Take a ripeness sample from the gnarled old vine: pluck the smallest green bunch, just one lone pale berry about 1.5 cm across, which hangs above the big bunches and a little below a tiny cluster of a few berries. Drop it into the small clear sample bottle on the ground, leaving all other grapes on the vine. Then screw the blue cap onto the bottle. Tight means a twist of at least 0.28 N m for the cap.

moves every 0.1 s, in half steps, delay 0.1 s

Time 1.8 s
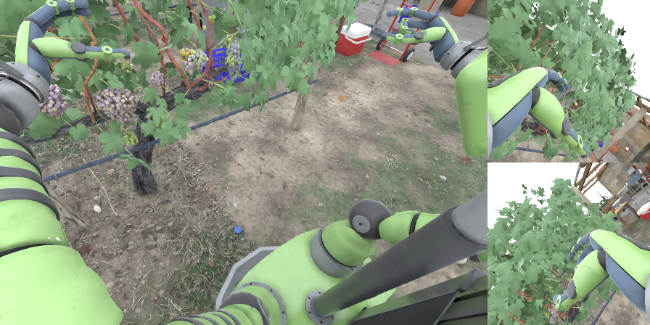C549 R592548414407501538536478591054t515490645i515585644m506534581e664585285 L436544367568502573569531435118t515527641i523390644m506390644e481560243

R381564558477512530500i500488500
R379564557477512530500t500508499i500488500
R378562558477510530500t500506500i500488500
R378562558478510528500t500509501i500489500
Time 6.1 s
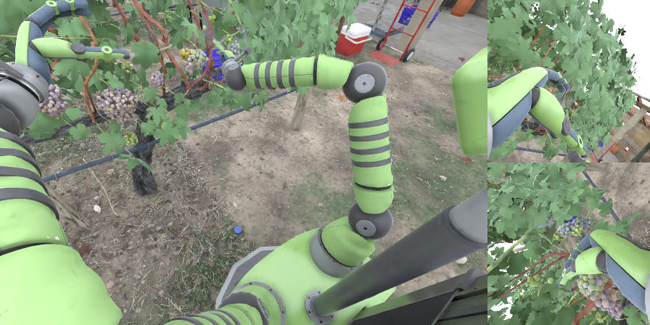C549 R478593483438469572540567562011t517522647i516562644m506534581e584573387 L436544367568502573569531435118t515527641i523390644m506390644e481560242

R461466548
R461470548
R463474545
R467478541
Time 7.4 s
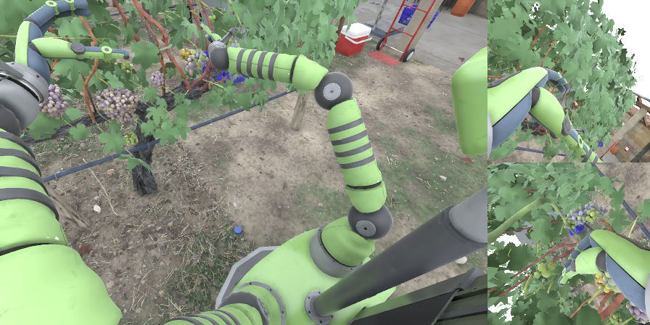C549 R466585497439469573540567562009t517524647i516562644m506535582e569584394 L436544367568502573569531435118t515527641i523390644m506390644e481560242

Rt499499498i500495500
hold
Ri500495500
Ri500494500
Rt499502499i500498499
Rt499506499i500495498m500499498
Rt499510499i501492496m500500497
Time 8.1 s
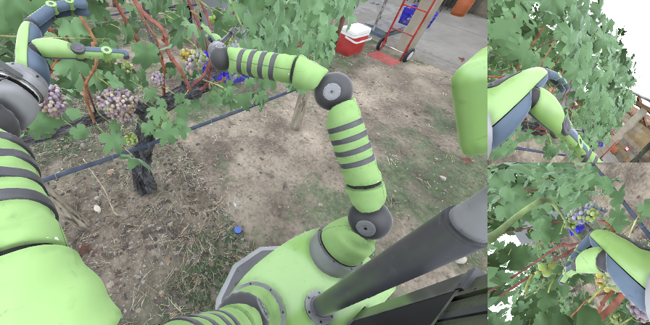C549 R466584497439469573540567562003t517528646i515556644m506535581e569584394 L436544367568502573569531435118t515527641i523390644m506390644e481560242

Rt499511499i501491496m500500496
R503500500m500500496
Rt499509500m501500496
Rm501500496
Rm501500496
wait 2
R504500501
hold
R504502501
hold
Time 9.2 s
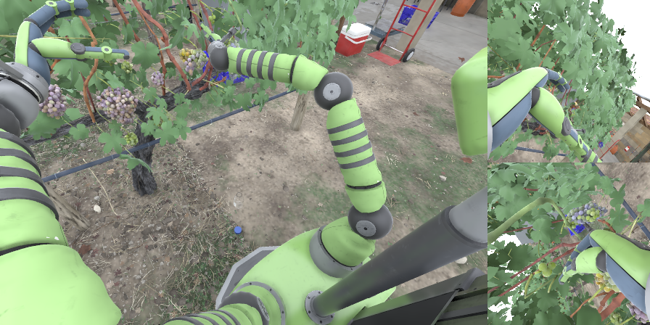C549 R466585497439469573540567562003t517528646i516555643m507535577e569584394 L436544367568502573569531435118t515527641i523390644m506390644e481560242

R506502502
hold
R506504502
R506504502i500493498m500500496
R506504505
hold
R506506505
Rt499506499i501495499m500500496
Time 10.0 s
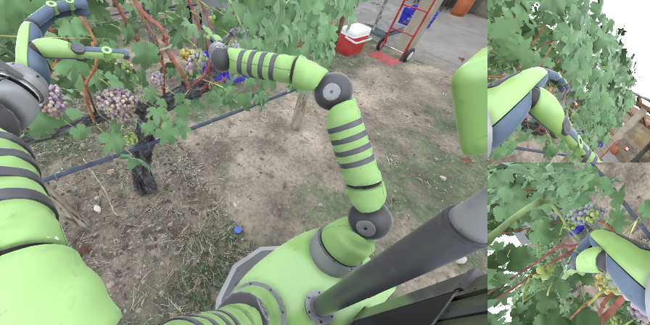C549 R466586499439469573540567562000t517535647i516550642m506536575e569584394 L436544367568502573569531434118t515527641i523390644m506390644e481560242

R504500498t499506499i501495498
Rt498501499i499500502m500498506
Rt498502499i499500502
R503498500
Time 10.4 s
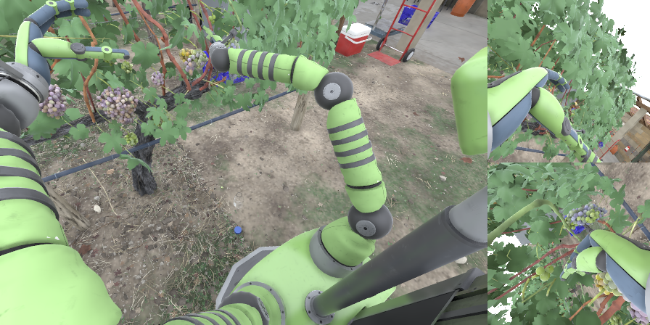C549 R466586498439469573540567562000t517535646i515550644m506534577e570584394 L436544367568502573569531435118t515527641i523390644m506390644e481560242

Ri500496500
Ri500494500
Rt499501500i500498499
Rt499505500i501495498m501500500
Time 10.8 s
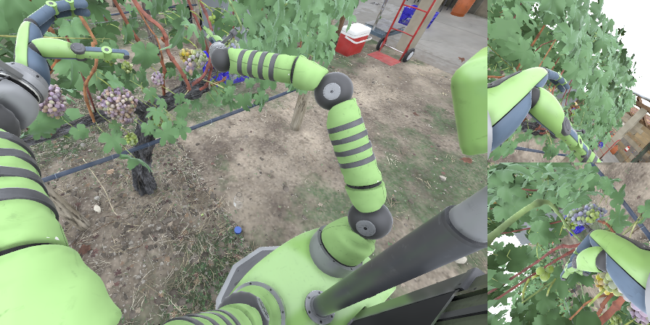C549 R466586499439469573540567562000t516536646i515549645m506534579e570584394 L436544367568502573569531435118t515527641i523390644m506390644e481560242

Rm501500497
Rt499506499i500495498m500500496
Rm500500496
hold
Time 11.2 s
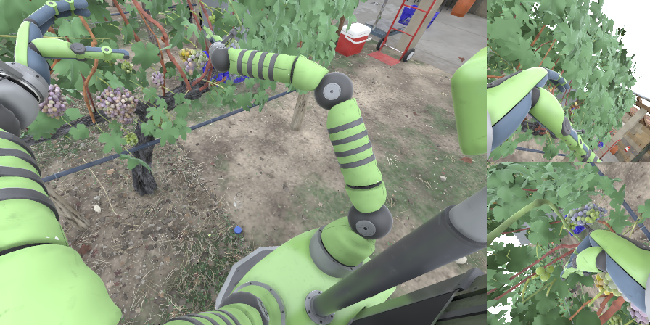C549 R466586498439469573540567562000t517537645i515549644m506534577e570584394 L436544367568502573569531435118t515527641i523390644m506390644e481560242

Rt499504499i501496498m500500497
Rm500500497
hold
Ri500496498
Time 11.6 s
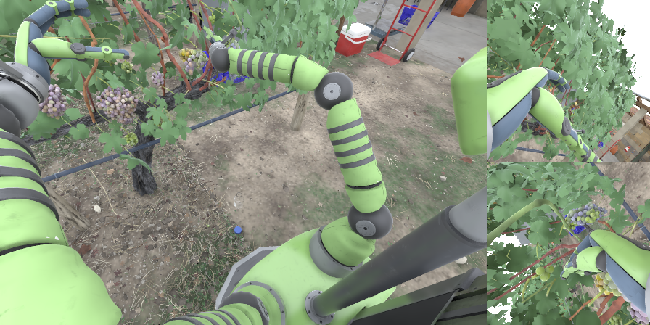C549 R466586498439469573540567562000t517538645i515550644m506534576e570584394 L436544367568502573569531435118t515527641i523390644m506390644e481560242

Rt499502499
hold
hold
R507500492t499500499i501497499 L503506500t500497501i500504500m500504500
R514504483t499492500i500504500m500499500 L501518498499500502500t500491502i500509500m500509500
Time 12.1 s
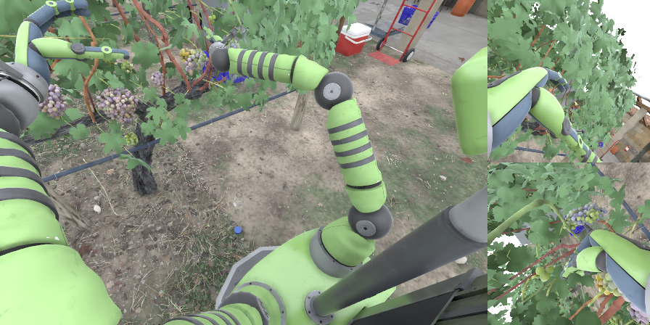C549 R466586498439469573540567562000t517538645i515550644m506534576e570584394 L436544367568502573569531435118t515527641i523391644m506390644e481560242

R526510470t498480501i499515501m500500503 L500538500497500500500t500496501i500503500m500501500
R538516456t498473500i499519500 L498558499494498500500t500482505i499513501m500508500
R551522441t498477500m500500503 L497582500493498502500t500497500i500503500m500504500
R563528428i500508500m500500503 L496600499490498502500t500489502i500507500
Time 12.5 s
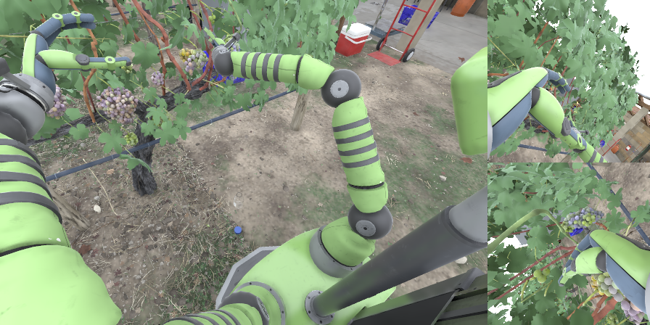C549 R471588493439469573540567562017t516518647i514568644m506533579e575579392 L435552367568504573569529434097t515513645i523403645m506399644e481560242

R572532417t499493499 L496614499490498502500t500479501i500513500m500507500
R580538408i501500500m500501502 L494620500490498502500t500502499i500501500m500502500
R585540402 L494622500489500504500t500511497i500495499m500499500
R589544397 L494624500489500504500t500517497
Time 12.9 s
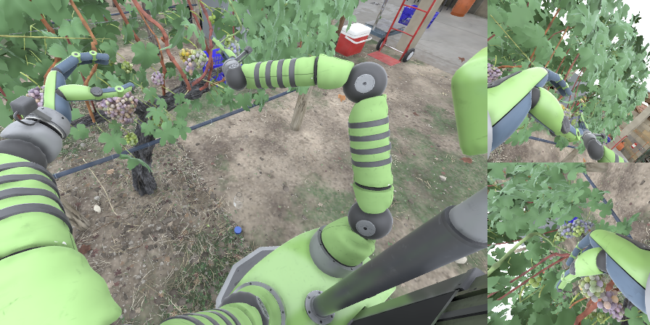C549 R483594479439469573540567562023t517514646i515570644m506533581e587571386 L434571368567508574570527433093t515512645i523405644m506402644e480560243

R581552401500500497500 L494624500489498504500
R569564406499500492500i500499500 L494624500490498502500
R544580422498498485500 L494622500490498502500
R522598435497498476500 L494624500489498501500
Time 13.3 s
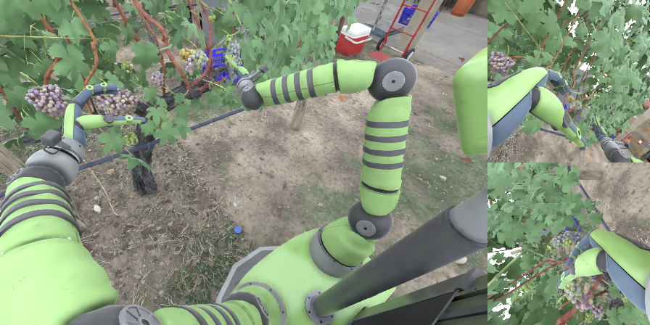C549 R493602465438471573542566562022t517514646i515569644m506533581e595566381 L433588368566513574570524433101t515517645i523401643m506400644e478560246

R502614449495496469500 L494622500487498502500
R489626458495496464500 L494624500489498504500
R482632463494496461500 L494622500489498504500
R478634465494494461500 L494624500490498502500
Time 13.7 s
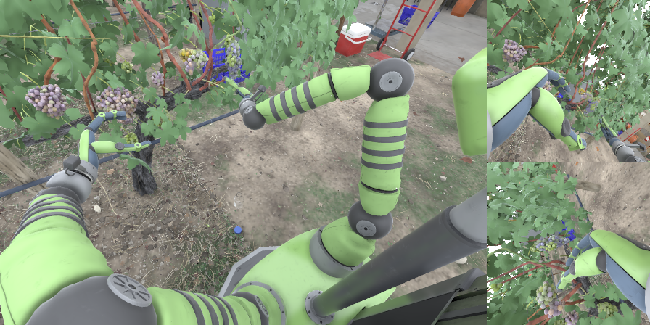C549 R493624457432485572552559562022t517514646i515569644m506533581e592567382 L432611368565518574571521432103t515518643i523401643m506400644e472561254

R478634465494494461500 L494624500490498502500
R478634465496492462500 L494622500490498502500
R478634465496492462500 L494622500489496504500
R478634465496490462500 L494622500489496504500
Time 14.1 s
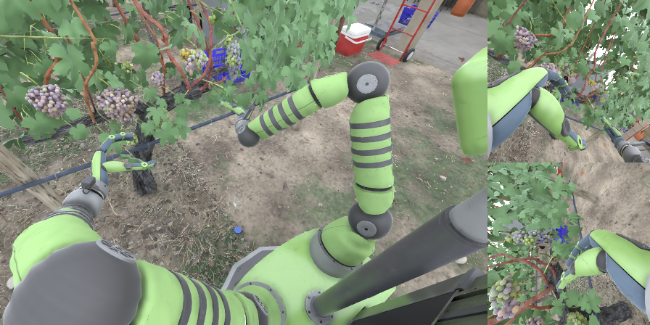C549 R489646451428502569561548563022t517514646i515569644m506533581e581573386 L430631368564523573571518432103t515518643i523401643m506400644e465564263

R478634465496488462500 L494624500489496504500
R476634466496488462500 L494624500490498502500
R478634467496486462500 L494622500490498502500
R475634468496486462500 L494622500489498501500
